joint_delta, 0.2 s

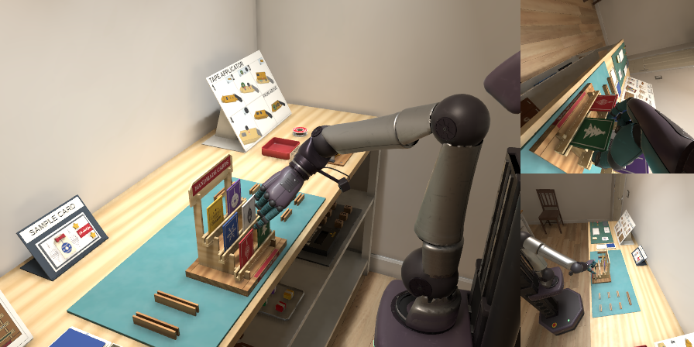R joints 20 -1 -14 116 55 64 -152, 448 -83 127, 59 -11 -80, 18 98 0, 41, tips 15 8 124, 15 85 125, 6 43 69, -10 41 61, -22 40 55. Torso joints 501. Base. Camera 160 902 796, 25 -84 -47, -96 -27 -2

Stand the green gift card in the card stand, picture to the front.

R501506499507507494487485t500504500i500496500m500500500r500500500l500500500
